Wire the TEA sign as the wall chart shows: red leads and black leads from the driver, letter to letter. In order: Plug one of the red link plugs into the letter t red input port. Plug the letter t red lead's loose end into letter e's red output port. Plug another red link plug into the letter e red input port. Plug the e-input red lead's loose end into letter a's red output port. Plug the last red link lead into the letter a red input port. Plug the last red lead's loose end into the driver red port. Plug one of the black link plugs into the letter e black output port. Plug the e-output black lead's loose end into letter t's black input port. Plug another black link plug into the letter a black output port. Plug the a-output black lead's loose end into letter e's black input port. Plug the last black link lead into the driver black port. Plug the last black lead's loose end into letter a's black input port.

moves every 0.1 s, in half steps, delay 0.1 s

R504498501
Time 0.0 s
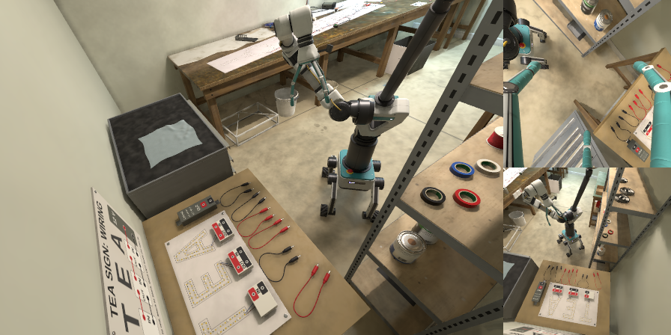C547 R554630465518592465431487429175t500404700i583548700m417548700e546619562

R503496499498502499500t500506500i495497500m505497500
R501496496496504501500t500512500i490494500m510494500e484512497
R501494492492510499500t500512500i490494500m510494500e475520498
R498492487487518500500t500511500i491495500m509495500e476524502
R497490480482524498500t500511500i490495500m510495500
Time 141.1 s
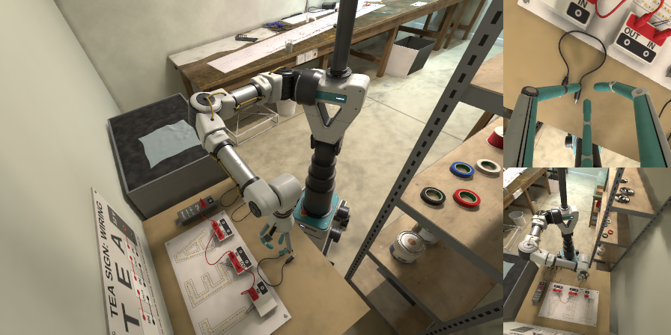C547 R502697337491599493452502588026t500480699i517510699m483510699e454597408

R537510467510494489500t500505499i494496498m507496498
R535510468510494489500t500498502i504503502m495503502
R530508477508496490500t500498501i503502501m496502501
R521504484
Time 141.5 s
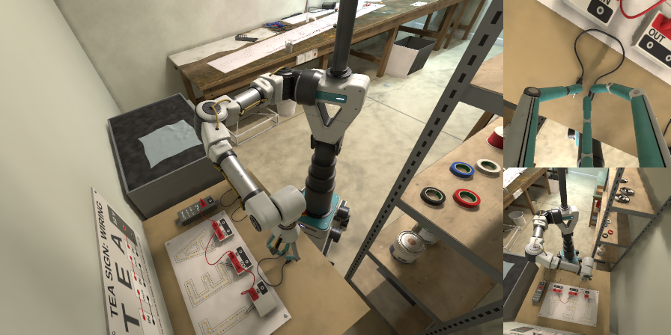C547 R508699332498600499449500586020t500483699i514508699m487508699e458602403

hold
hold
hold
R504498501
hold
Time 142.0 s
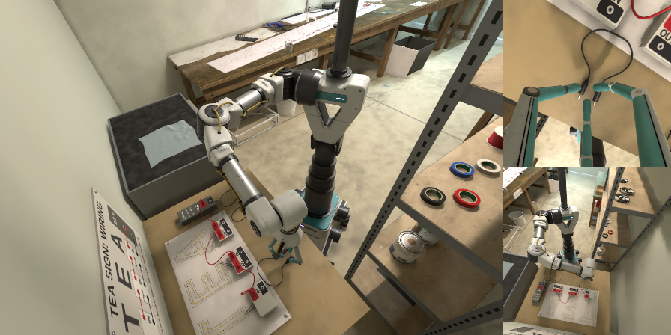C547 R510699331500600500449500586025t500481699i516509699m483509699e460604401

R504498501500498500500
R506502502497494503500
R509508503495490509500
R514516507491486514500
R516520508491484514500
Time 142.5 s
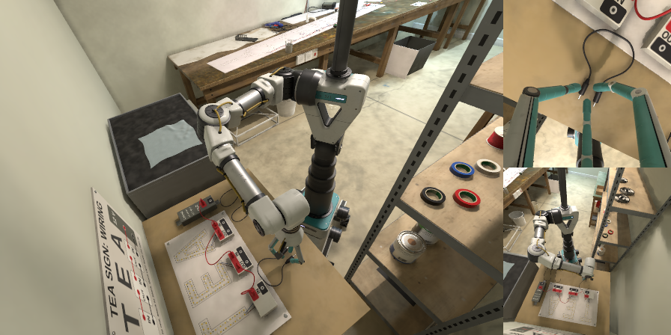C547 R510700331497600498446500584025t500481699i516509699m483509699e460604401

R511526506492488510500
R507526505495494507500
R503524503
R504518501
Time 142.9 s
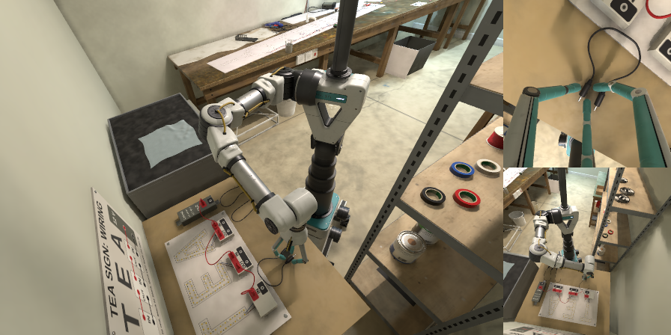C547 R511705331492599494440500580025t500481699i516509699m483509699e462603399

R502510501
hold
Rt500501500
Rt500505500i496498500m503498501
hold
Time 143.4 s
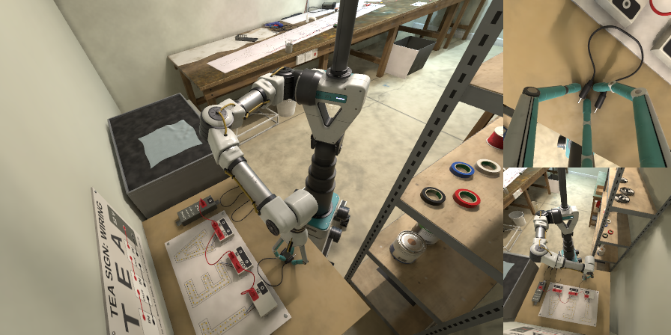C547 R511706331491599493440500580025t500481699i516509699m483509699e462604399

Rt500505500i496498500
Rt500501500i496498500m504498500
Ri496497500m501500500
Rt500504499i497497499m505497499
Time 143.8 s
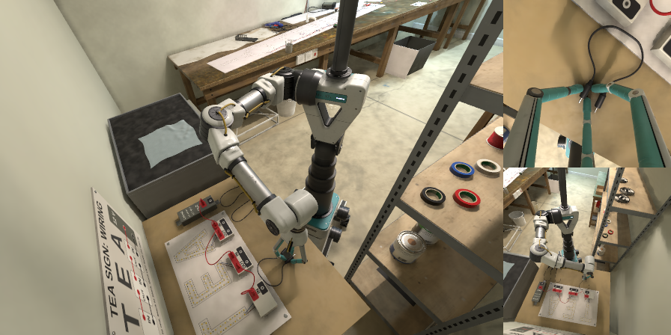C547 R512706331491599494440500580018t500485700i512508699m485508700e462604399

Rt500510496i493495496m510494496
Rt500514495i488492494m515491494
R500502500505500491500i488491495m512491495
R497500497516502480500t500513496i492491496m506490497
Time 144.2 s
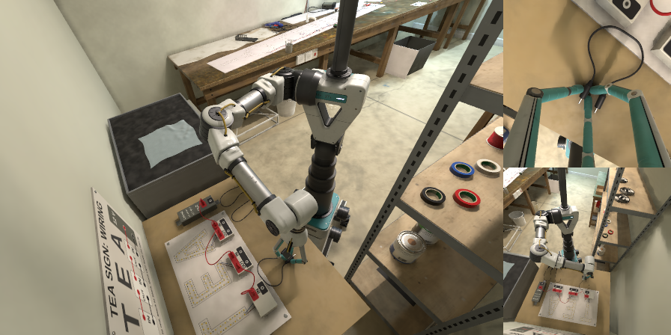C547 R511707331491599493440500580010t500487699i508507698m492508698e462604399

R493502495523504470500t500512496i495491497m503490498
R493502495525506466500i492492496m507492496
R493504495525506464500
R493504495525506464500
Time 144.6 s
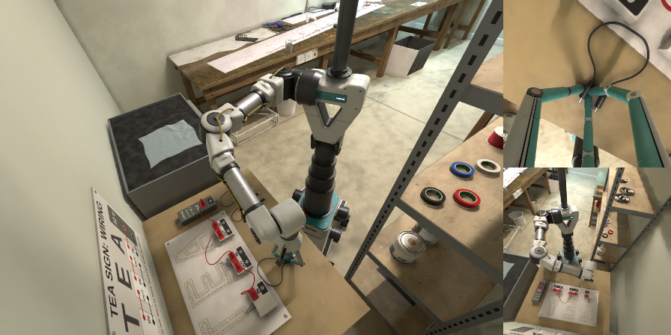C547 R511707331506600504442500581008t500487699i505506697m494507697e460611400

R493506495526506463500
R493506495526506463500
R492506497524506464500
R494508498524506464500
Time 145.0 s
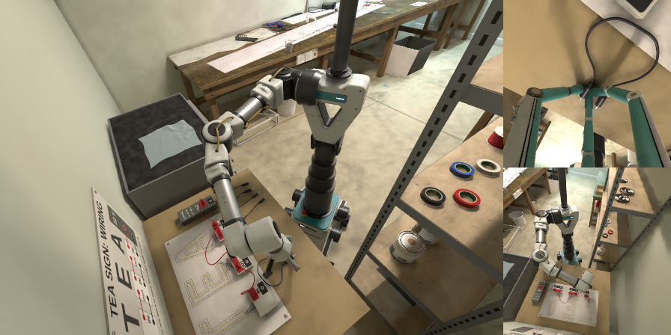C547 R511707331527594518445500583007t500487699i504507696m495507697e460621400

R494508498524506464500
R494510498524506464500
R496508499518504473500
hold
